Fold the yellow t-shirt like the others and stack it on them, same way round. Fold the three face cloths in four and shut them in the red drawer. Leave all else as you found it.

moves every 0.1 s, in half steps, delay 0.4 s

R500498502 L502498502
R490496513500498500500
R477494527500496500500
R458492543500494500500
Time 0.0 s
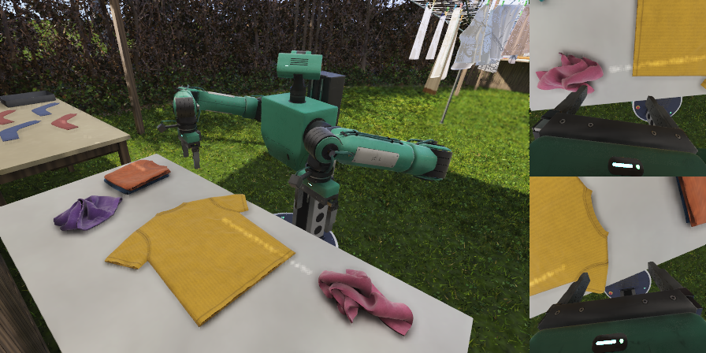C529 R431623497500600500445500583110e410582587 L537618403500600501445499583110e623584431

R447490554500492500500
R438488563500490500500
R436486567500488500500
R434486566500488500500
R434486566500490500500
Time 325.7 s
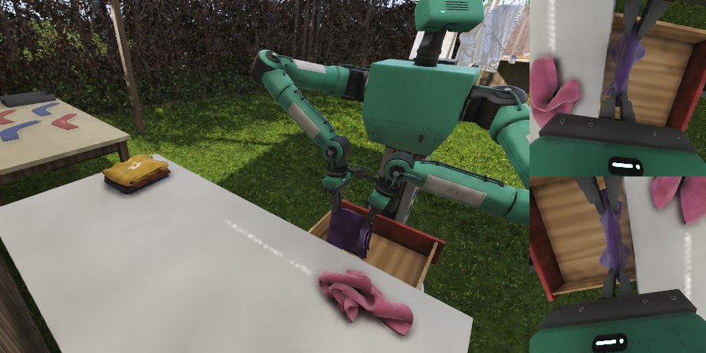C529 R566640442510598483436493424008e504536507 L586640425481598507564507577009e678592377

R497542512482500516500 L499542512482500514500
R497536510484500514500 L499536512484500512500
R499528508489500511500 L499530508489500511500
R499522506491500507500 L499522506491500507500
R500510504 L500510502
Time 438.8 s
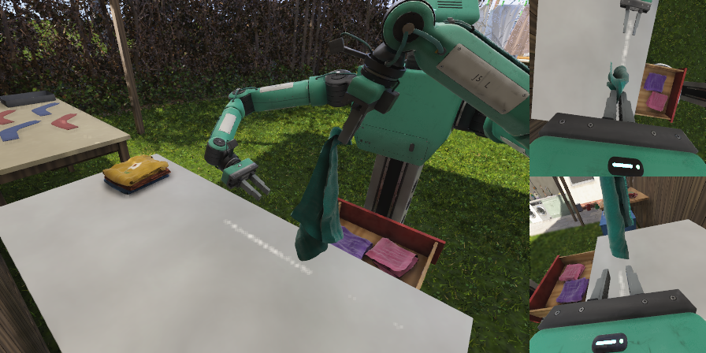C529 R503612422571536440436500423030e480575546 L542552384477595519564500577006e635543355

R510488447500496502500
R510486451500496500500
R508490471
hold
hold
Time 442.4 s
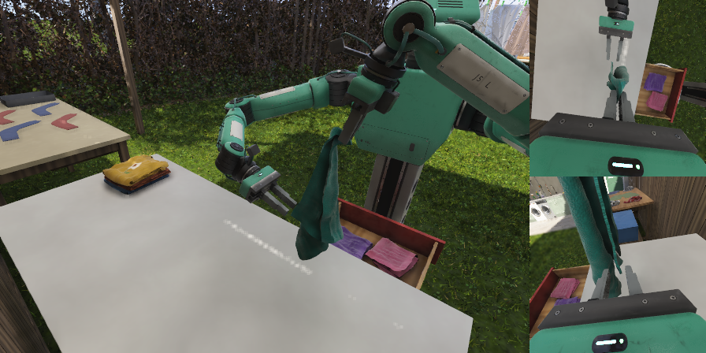C529 R521603392574536444440500420028e479578517 L542552384477595519564500577006e636543355

hold
hold
hold
hold
R502498500500500500472
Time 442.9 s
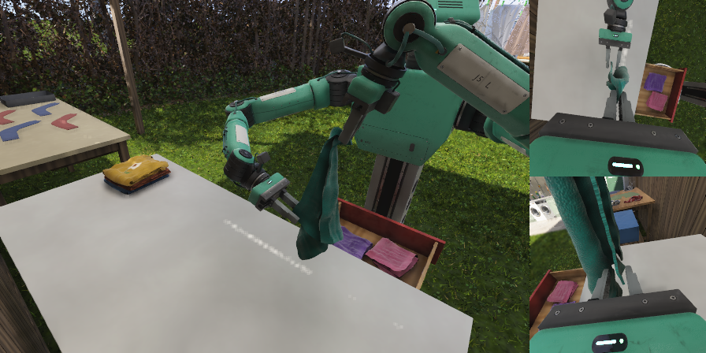C529 R526606388574536444440500420028e480579513 L542552384477595519564500577006e635543355

hold
hold
hold
hold
hold
hold
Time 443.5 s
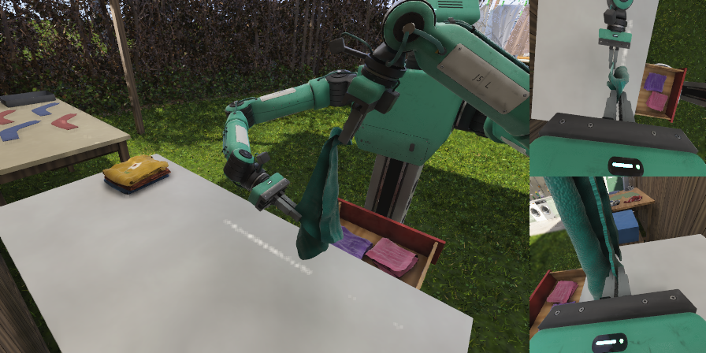C529 R526606388574536444440500420003e480579513 L542552384477595519564500577006e635543355

hold
R503494512505500507500 L512504501
R503488523510500513500 L524510503
R504482533514502518500 L534514506
R507480539518502520500 L539516507502502502500
R507478543519502522500 L542520505
R505480543519500524500e490430515 L542524505
R503478545519500526500e495432511 L541524509502500500500e540522489
R502476547519502524500e497440510 L539526511502500502500
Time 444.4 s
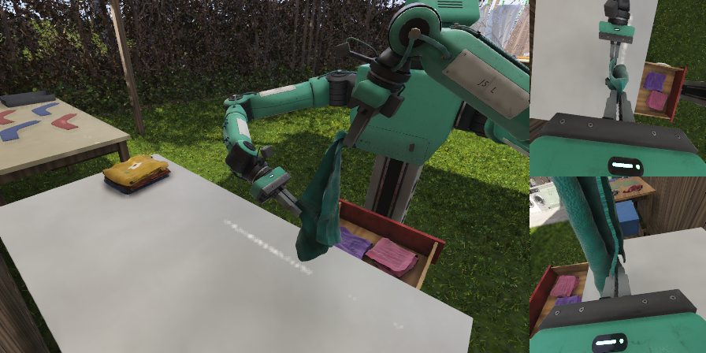C529 R526604393570546446439500421003e478573515 L546554384477595519564500577006e639545353

R506476549519502524500 L539526515
R506476549521502525500 L538530517
R504472551521502525500 L534528518502500500500
R506470551519502524500 L532530518
R508468551517500522500 L530530522
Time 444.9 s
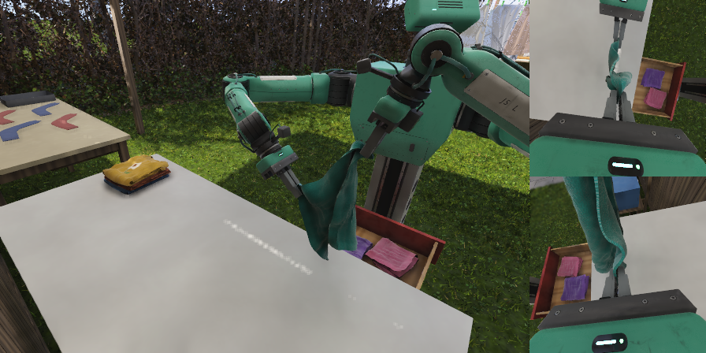C529 R527598405556569455437500422003e476554521 L557561386475595520564500577006e650551350

R508468551518500520500e508452501 L529530524502500502500
R508468553518500520500 L527532523
R510466552518498520500 L525532523
R508470547516500518500 L521528525
R507474541514500516500 L519526522
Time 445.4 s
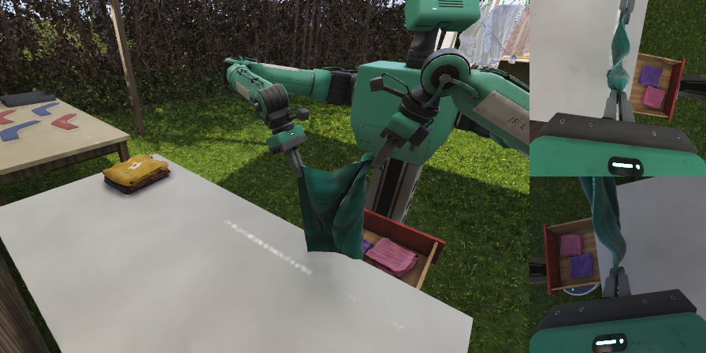C529 R528591418537587468436500423003e477541524 L566570391475595521564500577006e658557348

R506478533511500511500 L516520518
R505482525507500509500 L512514514
R504490515505500505500 L507506507
R503496506502500502500
hold
